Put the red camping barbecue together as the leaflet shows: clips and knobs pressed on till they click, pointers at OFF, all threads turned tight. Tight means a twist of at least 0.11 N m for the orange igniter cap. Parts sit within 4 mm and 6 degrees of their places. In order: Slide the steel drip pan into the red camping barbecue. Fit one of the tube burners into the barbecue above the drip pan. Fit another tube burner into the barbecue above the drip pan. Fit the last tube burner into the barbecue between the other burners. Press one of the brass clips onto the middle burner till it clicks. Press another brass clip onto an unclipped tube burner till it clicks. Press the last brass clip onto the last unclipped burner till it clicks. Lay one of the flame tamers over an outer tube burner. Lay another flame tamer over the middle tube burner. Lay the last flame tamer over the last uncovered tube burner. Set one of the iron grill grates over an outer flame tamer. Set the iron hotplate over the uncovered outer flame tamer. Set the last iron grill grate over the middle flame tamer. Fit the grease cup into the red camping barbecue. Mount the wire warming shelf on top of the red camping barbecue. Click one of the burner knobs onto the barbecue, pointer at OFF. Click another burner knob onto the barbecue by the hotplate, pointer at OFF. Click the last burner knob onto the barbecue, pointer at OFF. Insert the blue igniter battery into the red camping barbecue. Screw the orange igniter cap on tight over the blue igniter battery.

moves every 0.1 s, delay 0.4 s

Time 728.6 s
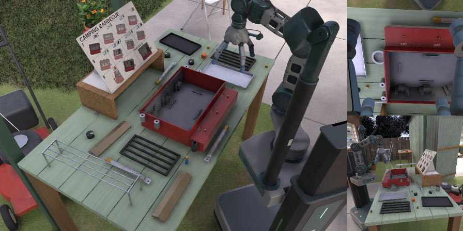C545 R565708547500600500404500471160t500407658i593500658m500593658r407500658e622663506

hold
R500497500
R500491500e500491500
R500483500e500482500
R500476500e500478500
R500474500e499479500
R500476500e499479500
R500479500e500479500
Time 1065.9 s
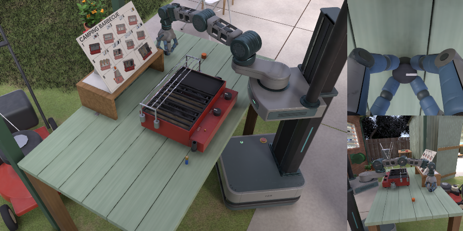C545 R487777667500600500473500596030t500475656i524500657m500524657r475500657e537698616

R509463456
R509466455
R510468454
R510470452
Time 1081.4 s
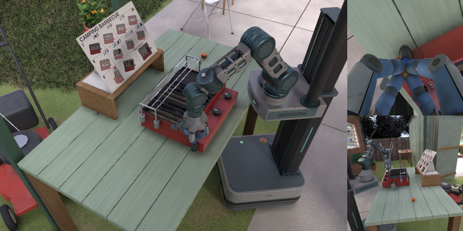C545 R519759473502600505524495597009t500486657i514500657m500514657r486500657e574657496

R501505502
R500505501
hold
hold
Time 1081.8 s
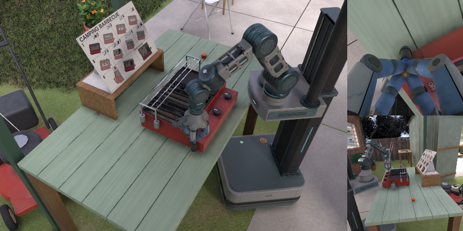C545 R520759474500600500524500597009t500486657i514500657m500514657r486500657e576655498

hold
R500506501
R500513501
R500516500
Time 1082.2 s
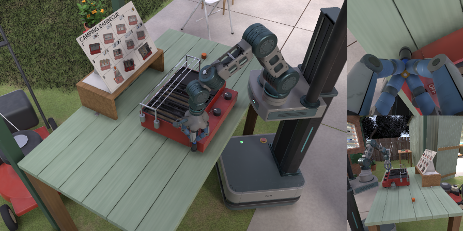C545 R520761474500600500524500597009t500486657i514500657m500514657r486500657e575656498

R501513500t500505498i491500496m500492496r509500496
R501507500t500502499i497500499m500497499r503500499
Rt500499500i501500500m500501500r499500500
Rt500497500i503500500m500503500r497500500
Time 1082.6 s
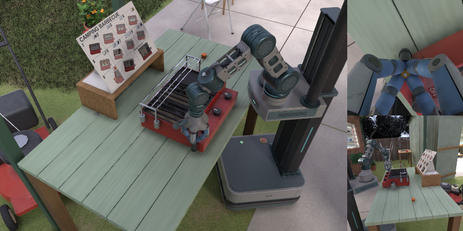C545 R520766474500600500524500597009t500486657i514500657m500514657r486500657e573657497

Rt500495500i505500500m500505500r495500500
Rt500493500i506500500m500506500r494500500
Rt500495500m500504500
hold
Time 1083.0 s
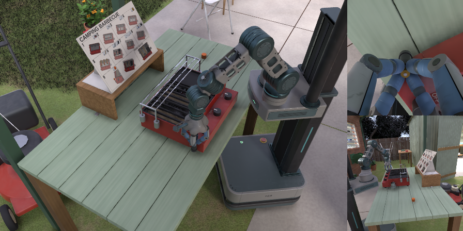C545 R520767474500600500524500597014t500484657i516500657m500517657r484500657e572658497

Ri501500500r499500500
hold
hold
R500487500
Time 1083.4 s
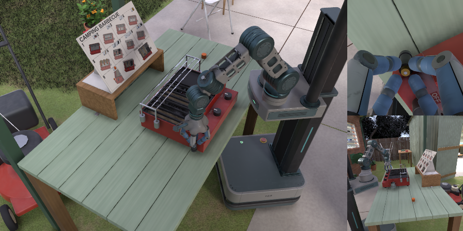C545 R520767474500600500524500597024t500478657i522500658m500521657r478500658e573658497

R500472501t500494500i506500500m500507500r494500500
R501458504t500485500i515500500m500515500r485500500
R502452509
R504451518
R507454528
R509461537500503500500
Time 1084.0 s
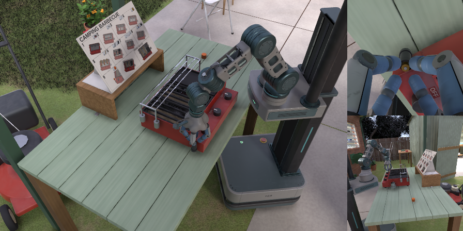C545 R520759474500600500524500597029t500475657i524500658m500524657r476500658e577654499

R511468543500506500500
R512475549501509499500
R512481552501510499500
R511486553500511499500
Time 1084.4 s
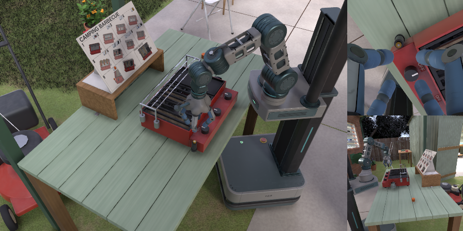C545 R522737485499600499525501597053t500463657i536500658m500536657r464500658e587647507

R511490555500511499500
R511492556501512499500
R511493555501513499500
R510495555501513499500
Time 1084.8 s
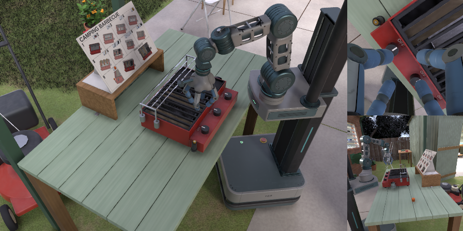C545 R526729504499600499536501593054t500463657i536500658m500536657r464500658e597644514

R509496556501513499500
R509498556500513499500
R509499555500514500500
R508500555501514500500
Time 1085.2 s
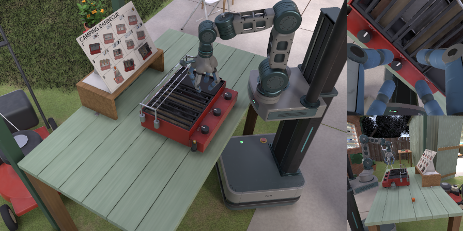C545 R531725530499600500554501584054t500463657i536500658m500536657r464500658e601643518

R508500556501514499500
R507502556501514499500
R507504555500515500500
R507505555500515500500
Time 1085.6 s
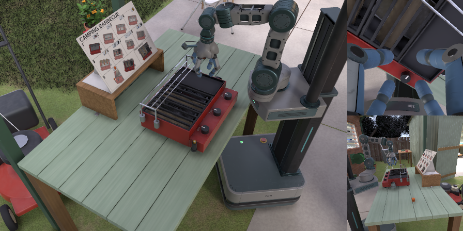C545 R534724551499600499568501573054t500463657i536500658m500536657r464500658e597643521

R506506555501514500500
R506508555501514500500
R506510554501514500500
R506512554501515500500e480507536
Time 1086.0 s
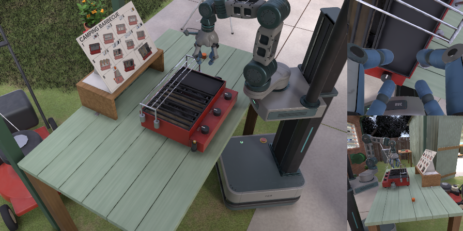C545 R537725574500600499582501557054t500463657i536500658m500536657r464500658e587643529

R506514554501514500500e481509539
R506516553501514500500e483510541
R506518553501514500500e485511542
R505520552500513500500e487513543
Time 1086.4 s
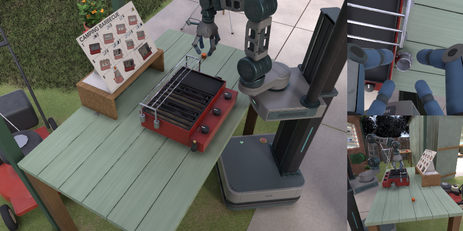C545 R539730601500600500594500535054t500463657i536500658m500536657r464500658e578645544

R505521550501513500500
R505524550501513500500
R505526549501512501500
R505529547501512501500
